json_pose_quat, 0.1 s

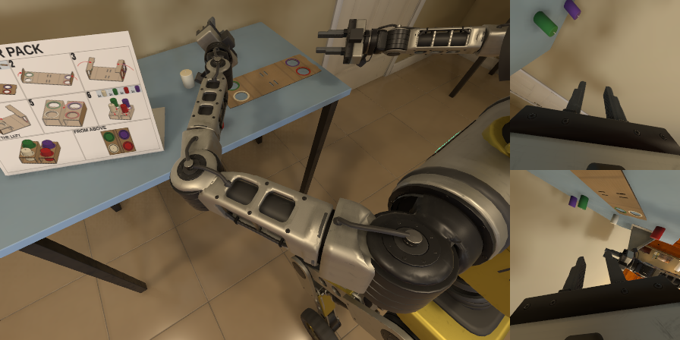R 569 -201 950, 76 64 -11, -58 59 -56, 36. L 728 66 1008, 87 -49 4, 23 49 84, 34. Base. Camera 87 394 1336, 47 -32 -82, -59 -81 -2
{"right": {"position": [0.569, -0.201, 0.950], "rotation": [0.667, -0.453, 0.591, 0.033], "gripper": 0.036}, "left": {"position": [0.728, 0.066, 1.008], "rotation": [0.701, 0.475, 0.503, 0.173], "gripper": 0.034}, "base": [0.000, 0.000, 0.000]}

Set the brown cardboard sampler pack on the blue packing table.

{"right": {"position": [0.591, -0.207, 0.939], "rotation": [0.639, -0.323, 0.692, 0.089], "gripper": 0.030}, "left": {"position": [0.740, 0.070, 0.999], "rotation": [0.718, 0.328, 0.609, 0.078], "gripper": 0.029}}
